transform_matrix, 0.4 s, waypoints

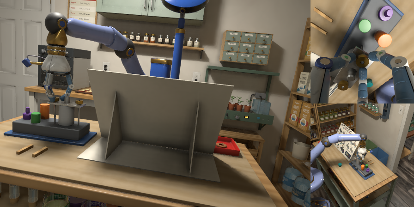R 627 -11 154, -1 0 -100, -90 -44 1, 30, tips 0 -23 146, 22 10 146, -18 12 146. Base. Camera 1144 658 313, -87 -45 -18, -47 88 11
matrix: 0.436 -0.900 -0.008 0.627 -0.900 -0.436 -0.003 -0.011 0.000 0.009 -1.000 0.154; gripper: 0.030; thumb: 0.000 -0.023 0.146; index: 0.022 0.010 0.146; middle: -0.018 0.012 0.146
base: 0.000 0.000 0.000

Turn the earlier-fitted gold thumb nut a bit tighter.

matrix: 0.524 -0.852 -0.008 0.627 -0.852 -0.524 -0.004 -0.010 0.000 0.009 -1.000 0.173; gripper: 0.031; thumb: 0.000 -0.024 0.147; index: 0.021 0.012 0.146; middle: -0.020 0.012 0.147
